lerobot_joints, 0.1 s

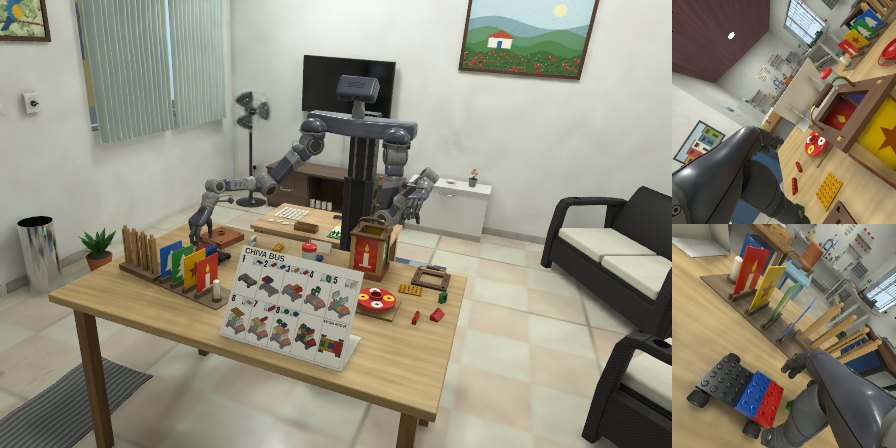R joints 44 52 -32 50 37 -61 -20, 631 -459 86, 0 0 -100, 100 -4 0, 81, tips 15 -1 124, 24 95 125, 6 94 126, -10 41 64, -22 40 57. L joints 23 9 48 134 56 -105 -58, 343 371 246, 46 15 -87, -87 28 -41, 96, tips 15 12 123, 21 -106 124, 4 -106 125, -13 -107 122, -28 -104 102. Torso joints 600. Base. Camera 2126 676 906, -88 -31 -37, -36 93 6
{"right_j1.pos": 44.1, "right_j2.pos": 51.9, "right_j3.pos": -31.9, "right_j4.pos": 50.0, "right_j5.pos": 36.7, "right_j6.pos": -61.4, "right_j7.pos": -20.1, "right_grip.pos": 84, "right_thumb_x.pos": 15.1, "right_thumb_y.pos": -1.3, "right_thumb_z.pos": 124.1, "right_index_x.pos": 23.9, "right_index_y.pos": 94.8, "right_index_z.pos": 125.1, "right_middle_x.pos": 5.8, "right_middle_y.pos": 94.3, "right_middle_z.pos": 125.7, "right_ring_x.pos": -9.9, "right_ring_y.pos": 40.8, "right_ring_z.pos": 64.1, "right_little_x.pos": -21.6, "right_little_y.pos": 39.5, "right_little_z.pos": 56.9, "left_j1.pos": 23.4, "left_j2.pos": 9.3, "left_j3.pos": 47.5, "left_j4.pos": 134.0, "left_j5.pos": 55.9, "left_j6.pos": -105.1, "left_j7.pos": -58.1, "left_grip.pos": 100, "left_thumb_x.pos": 15.1, "left_thumb_y.pos": 12.0, "left_thumb_z.pos": 123.1, "left_index_x.pos": 21.1, "left_index_y.pos": -105.7, "left_index_z.pos": 124.2, "left_middle_x.pos": 4.0, "left_middle_y.pos": -106.2, "left_middle_z.pos": 125.3, "left_ring_x.pos": -12.5, "left_ring_y.pos": -106.9, "left_ring_z.pos": 121.6, "left_little_x.pos": -28.1, "left_little_y.pos": -104.4, "left_little_z.pos": 102.2, "t1.pos": 599.9, "forward.pos": 0.0, "left.pos": 0.0, "turn_left.pos": 0.0}

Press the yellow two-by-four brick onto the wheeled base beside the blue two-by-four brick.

{"right_j1.pos": 44.1, "right_j2.pos": 52.1, "right_j3.pos": -31.8, "right_j4.pos": 49.9, "right_j5.pos": 36.7, "right_j6.pos": -61.6, "right_j7.pos": -20.2, "right_grip.pos": 84, "right_thumb_x.pos": 15.2, "right_thumb_y.pos": -1.6, "right_thumb_z.pos": 124.1, "right_index_x.pos": 23.9, "right_index_y.pos": 94.7, "right_index_z.pos": 125.1, "right_middle_x.pos": 5.8, "right_middle_y.pos": 94.1, "right_middle_z.pos": 125.8, "right_ring_x.pos": -9.9, "right_ring_y.pos": 40.7, "right_ring_z.pos": 66.4, "right_little_x.pos": -21.7, "right_little_y.pos": 39.5, "right_little_z.pos": 59.4, "left_j1.pos": 23.4, "left_j2.pos": 9.2, "left_j3.pos": 47.5, "left_j4.pos": 134.0, "left_j5.pos": 55.9, "left_j6.pos": -105.0, "left_j7.pos": -58.1, "left_grip.pos": 100, "left_thumb_x.pos": 15.0, "left_thumb_y.pos": 12.0, "left_thumb_z.pos": 123.1, "left_index_x.pos": 21.1, "left_index_y.pos": -105.7, "left_index_z.pos": 124.2, "left_middle_x.pos": 4.0, "left_middle_y.pos": -106.2, "left_middle_z.pos": 125.3, "left_ring_x.pos": -12.5, "left_ring_y.pos": -106.9, "left_ring_z.pos": 121.6, "left_little_x.pos": -28.1, "left_little_y.pos": -104.4, "left_little_z.pos": 102.2, "t1.pos": 599.9, "forward.pos": 0.0, "left.pos": 0.0, "turn_left.pos": 0.0}
